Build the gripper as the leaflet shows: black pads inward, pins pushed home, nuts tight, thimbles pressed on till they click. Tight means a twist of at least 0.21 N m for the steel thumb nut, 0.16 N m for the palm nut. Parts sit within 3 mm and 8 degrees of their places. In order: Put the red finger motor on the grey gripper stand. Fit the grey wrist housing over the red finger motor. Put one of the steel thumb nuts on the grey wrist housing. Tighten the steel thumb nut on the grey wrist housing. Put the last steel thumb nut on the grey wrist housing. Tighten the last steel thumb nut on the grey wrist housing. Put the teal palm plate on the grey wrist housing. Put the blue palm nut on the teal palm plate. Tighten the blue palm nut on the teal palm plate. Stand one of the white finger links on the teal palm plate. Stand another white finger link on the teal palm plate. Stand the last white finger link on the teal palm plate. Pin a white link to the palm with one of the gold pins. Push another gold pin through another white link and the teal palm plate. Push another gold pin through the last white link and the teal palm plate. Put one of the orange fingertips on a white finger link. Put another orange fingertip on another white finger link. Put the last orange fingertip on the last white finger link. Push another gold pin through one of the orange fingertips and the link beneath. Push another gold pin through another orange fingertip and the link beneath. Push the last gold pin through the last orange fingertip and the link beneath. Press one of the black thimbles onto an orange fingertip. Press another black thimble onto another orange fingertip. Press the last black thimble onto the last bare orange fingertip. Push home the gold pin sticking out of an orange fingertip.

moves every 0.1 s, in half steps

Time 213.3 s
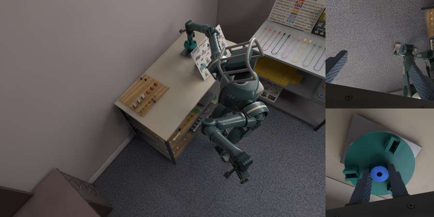C559 R512867642501600500513499599029e551792581 L554800315500600499465501594110e522779376

R496500502500556500500
R496500502501542502500
R496500502501538502500
R496500502501536502500e503502501
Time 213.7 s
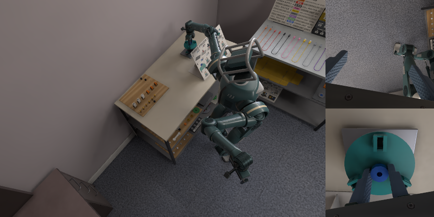C559 R512867642501600500544499590029e550791581 L554800315500600499465501594110e522779376

R497500503500542500500
R497500503500568500500
R499500503502596499500
R499500503503610501500
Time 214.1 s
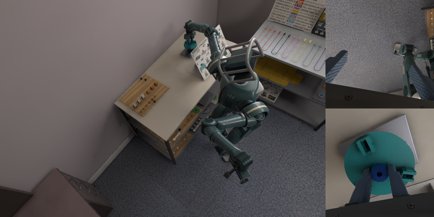C559 R512867641501600500583499556029e550790581 L554800315500600499465501594110e522779376

R499500503502608499500
R499500503500582500500
R499500503500554500500e500502500
R499500503502540499500
